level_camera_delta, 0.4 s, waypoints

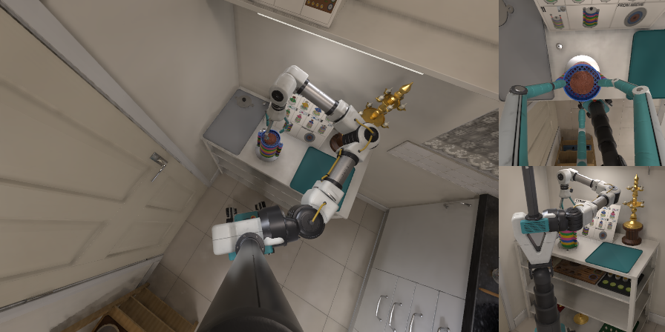R 117 769 464, 0 100 0, 46 0 -89, 76, tips 0 -44 199, 39 22 199, -39 22 199. Base. Camera 1016, 0 94 33, 100 0 0

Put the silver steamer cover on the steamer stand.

R502500501500500500501t500500500i499500500m500500500 B530535500
